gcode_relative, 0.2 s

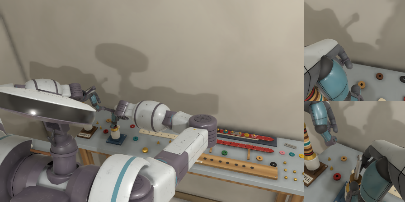R 747 208 946, -5 43 -90, 99 17 3, 14, tips 25 34 133, 26 80 136, 9 55 83. L 845 335 982, 20 -36 -91, -86 -50 1, 29, tips 24 -24 134, 24 -92 135, 9 -54 92. Camera -344 -437 1934, 78 28 -57, 29 -95 -7

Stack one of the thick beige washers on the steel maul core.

T1 G91 G1 X0.1 Y0.0 Z-12.4 A0.0 B0.0 C0.0 S10.5
